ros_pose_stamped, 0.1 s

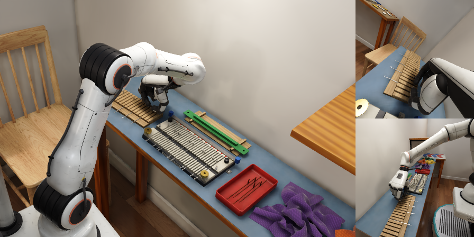R 557 290 26, -1 9 -100, -5 100 9, 2, tips 24 50 155, 26 84 157, 9 61 105, -14 57 94, -31 56 84. Base. Camera -182 -648 936, 53 57 -62, 77 -63 8
pose: {position: {x: 0.5565, y: 0.2903, z: 0.0256}, orientation: {x: 0.026, y: -0.999, z: -0.043, w: 0.004}}
gripper: {position: 0.0017}
thumb: {thumb_x: 0.0242, thumb_y: 0.0495, thumb_z: 0.1547}
index: {index_x: 0.0257, index_y: 0.0839, index_z: 0.1570}
middle: {middle_x: 0.0092, middle_y: 0.0613, middle_z: 0.1050}
ring: {ring_x: -0.0138, ring_y: 0.0568, ring_z: 0.0936}
little: {little_x: -0.0305, little_y: 0.0556, little_z: 0.0844}
base: {forward: 0.0000, left: 0.0000, turn_left: 0.000}

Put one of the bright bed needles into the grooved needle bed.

pose: {position: {x: 0.5565, y: 0.2914, z: 0.0174}, orientation: {x: 0.026, y: -0.999, z: -0.043, w: 0.003}}
thumb: {thumb_x: 0.0243, thumb_y: 0.0496, thumb_z: 0.1548}
index: {index_x: 0.0257, index_y: 0.0836, index_z: 0.1569}
middle: {middle_x: 0.0092, middle_y: 0.0614, middle_z: 0.1046}
little: {little_x: -0.0302, little_y: 0.0556, little_z: 0.0842}
base: {forward: 0.0002, left: 0.0000, turn_left: 0.000}
